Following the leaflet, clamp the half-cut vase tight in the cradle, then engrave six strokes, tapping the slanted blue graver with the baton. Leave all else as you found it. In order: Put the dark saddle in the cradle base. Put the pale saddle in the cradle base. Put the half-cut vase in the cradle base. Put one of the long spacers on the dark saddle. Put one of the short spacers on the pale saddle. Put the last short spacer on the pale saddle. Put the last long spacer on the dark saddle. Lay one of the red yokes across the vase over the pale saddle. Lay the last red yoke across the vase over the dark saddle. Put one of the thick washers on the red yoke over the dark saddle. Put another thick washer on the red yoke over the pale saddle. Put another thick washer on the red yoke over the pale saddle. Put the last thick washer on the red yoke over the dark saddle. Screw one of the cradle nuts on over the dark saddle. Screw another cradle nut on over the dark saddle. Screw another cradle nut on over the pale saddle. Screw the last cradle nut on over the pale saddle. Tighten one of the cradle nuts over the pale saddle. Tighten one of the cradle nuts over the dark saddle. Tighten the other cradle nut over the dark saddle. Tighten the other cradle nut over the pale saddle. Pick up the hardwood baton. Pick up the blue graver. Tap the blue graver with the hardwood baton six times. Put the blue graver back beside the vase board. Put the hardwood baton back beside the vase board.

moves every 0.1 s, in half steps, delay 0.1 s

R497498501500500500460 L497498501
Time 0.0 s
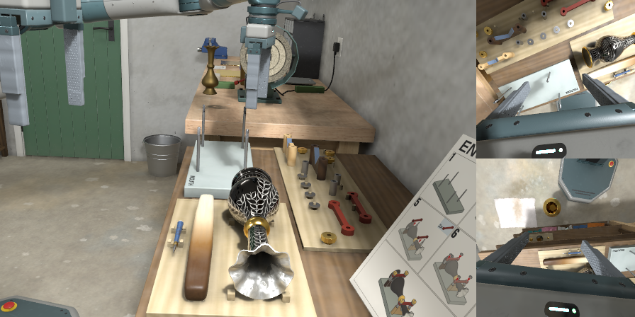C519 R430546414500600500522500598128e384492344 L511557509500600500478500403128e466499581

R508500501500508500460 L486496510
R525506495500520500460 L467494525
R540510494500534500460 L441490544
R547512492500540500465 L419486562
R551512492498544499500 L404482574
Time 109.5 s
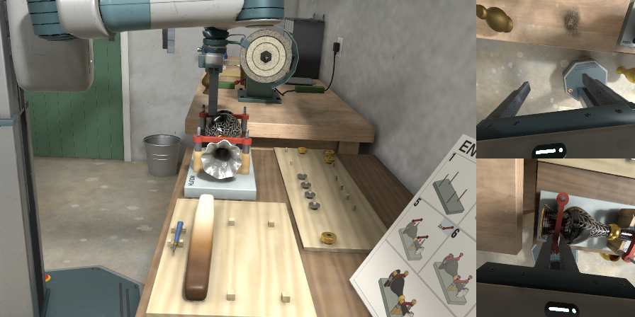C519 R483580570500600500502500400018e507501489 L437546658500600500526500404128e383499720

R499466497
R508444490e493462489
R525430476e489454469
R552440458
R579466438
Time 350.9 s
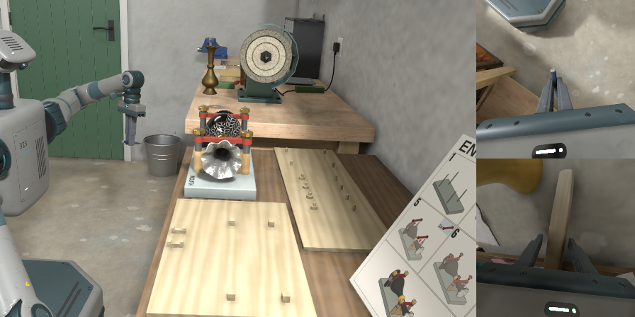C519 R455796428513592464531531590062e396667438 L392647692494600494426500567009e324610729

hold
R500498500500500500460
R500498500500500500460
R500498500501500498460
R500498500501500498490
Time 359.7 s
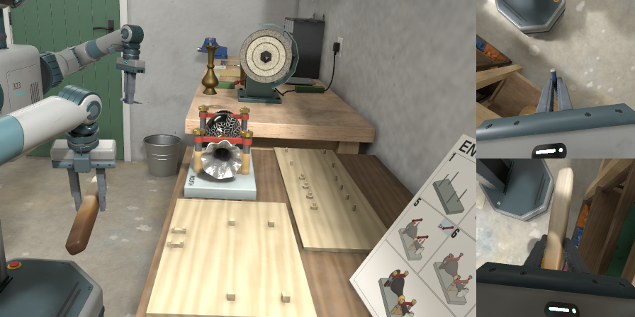C519 R417620489496597524599500515042e374568402 L392602692494600494426500567009e324565729

R498452499e502456501 L498454499e502456501
R498456499e502460501 L498458499e502458501
R498458499e502460501 L498458499e503460499
R498452499e502456501 L498452499e502454501
R498452499e502454501 L498452499e502454501
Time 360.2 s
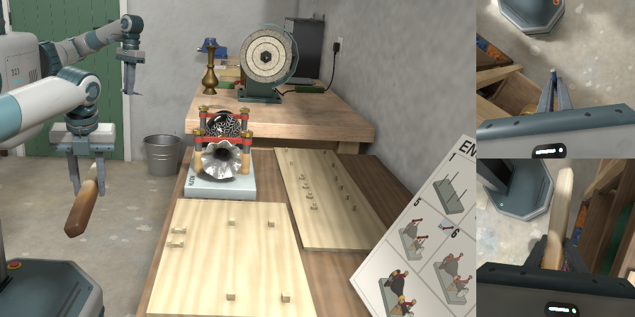C519 R417609489496597524599500515042e374559402 L392591692494600494426500567009e325556729

R498452499e502456501 L498456499e502456501
R498458499e502460501 L498460499e503458499
R499452497e502456501 L498454499e503456499
R499450497e502454501 L498452499e503454499
R498446499e502450501 L498448499e502450501
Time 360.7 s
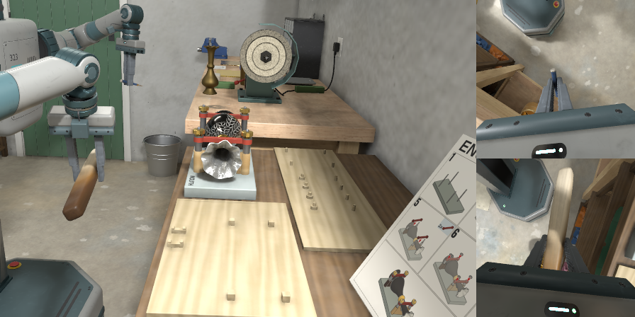C519 R417600489496597524599500515042e374549402 L392582692494600494426500567009e325546729

R498448499e502450501 L498448499e502448501
R498450499e502452501 L498450499e502450501
R498454499e502456501 L498454499e502456501
R498456499e502460501 L498458499e502458501
R498458499e502460501 L498460499e503460499
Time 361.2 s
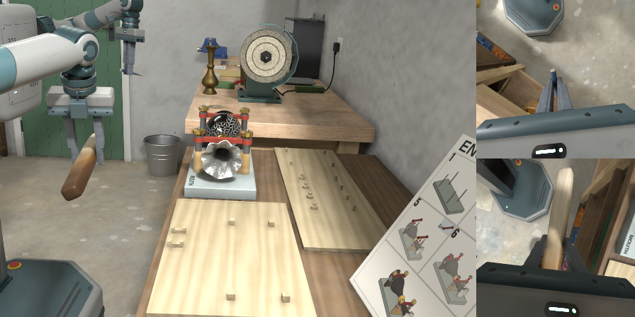C519 R417590489496597524599500515042e374539402 L392572692494600494426500567009e324536729

R498454499e502456501 L498454499e502456501
R498450499e502454501 L498452499e502454501
R498448499e504454501 L496450499e503454499
R498450499e502452501 L496452499e502452501
R498452499e502454501 L498452499e502452501
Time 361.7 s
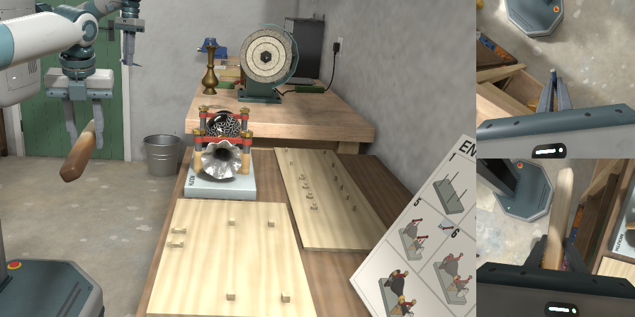C519 R417580489496597524599500515042e374530402 L392562691494600494426500567009e324527729

R498456499e502456501 L498456499e500454500
R498460499e500458500 L498462499e500456500
R498468499e500464500 L498470499e498462499
R499478497e500476500 L498480499e498474499
Re500486500
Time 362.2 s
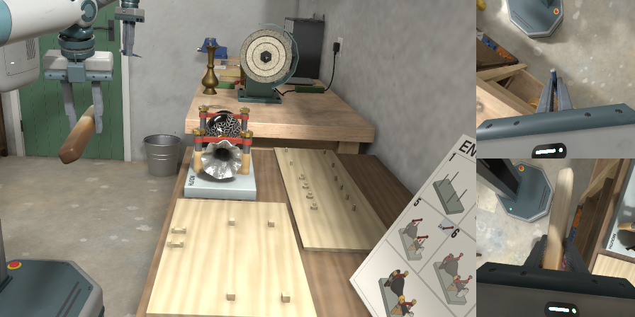C519 R417573489496597524599500515042e374521402 L392555691494600494426500567009e324518729

hold
R498494499
hold
hold
B502498499
L498496499 B507490496
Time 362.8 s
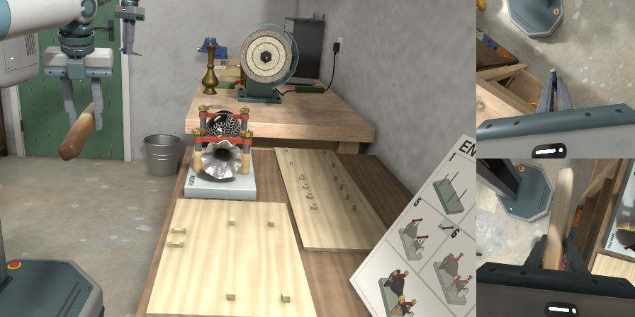C519 R417572488496597524599500515042e374521402 L392555691494600494426500567009e324518729

B515479492
B523469488
B529461484
B533454481
B535450479
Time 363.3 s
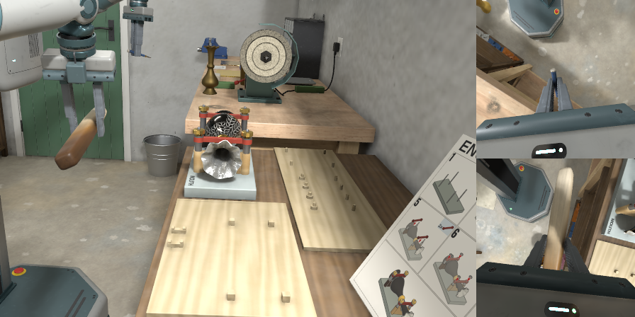C519 R425573469497597524599500511042e378521382 L409555673494600494429500570009e345517710

B536449479
B535451480
B533455481
B529461483
B523469487
